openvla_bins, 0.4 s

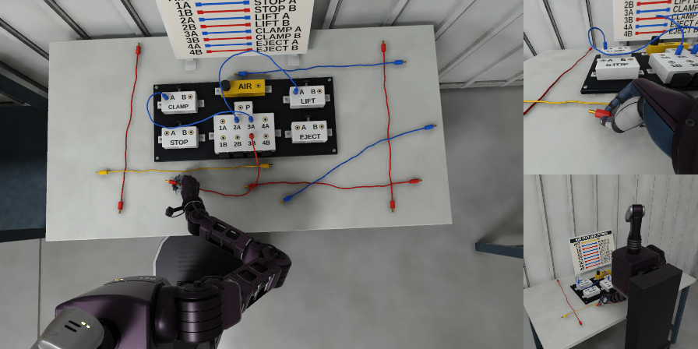R -286 27 1246, -66 -11 75, 27 -96 10, 2, tips 13 28 104, 13 48 105, 6 37 54, -8 34 49, -18 34 44. Base. Camera 2113, -1 -11 -99

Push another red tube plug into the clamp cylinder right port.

131 102 75 142 172 99 0 127 123 131 127 133 131 128 129 127 128 129 127 128 128 128 128 128 128
